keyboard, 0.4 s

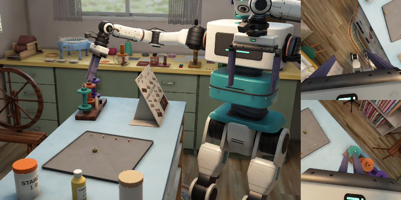R -297 454 1677, -33 93 -19, -51 0 86, 17. L 330 318 1094, 0 100 0, -81 0 59, 128. Base. Camera 1419, 0 32 95, 100 -1 0

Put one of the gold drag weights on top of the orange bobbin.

R> a19 r2 w76 e2 x17
